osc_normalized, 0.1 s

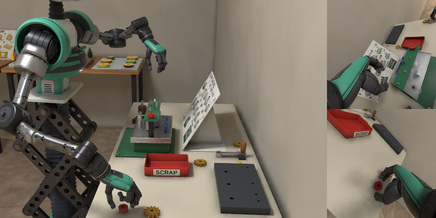R 357 -534 30, 0 1 -100, 97 26 1, 45, tips 15 18 124, 23 78 125, 6 78 125, -10 40 66, -21 39 59. L 415 116 323, -1 0 -100, -82 57 1, 38, tips 16 -20 124, 24 -73 126, 6 -73 125, -10 -40 66, -22 -40 59. Base. Camera 538 -1520 692, -5 94 -33, 100 5 0

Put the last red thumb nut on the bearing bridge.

[0.006, -0.002, -0.008, 0.000, 0.000, 0.000, 0.29, 0.000, 0.053, -0.012, 0.000, -0.036, -0.006, 0.000, -0.037, -0.006, 0.000, 0.006, -0.010, -0.001, -0.005, -0.016, 0.000, 0.000, 0.000, 0.000, 0.000, 0.000, 0.21, 0.000, 0.000, 0.000, 0.000, 0.000, 0.000, 0.000, 0.000, 0.000, 0.000, 0.000, 0.000, 0.000, 0.000, 0.000, 0.000, 0.000, 0.000]
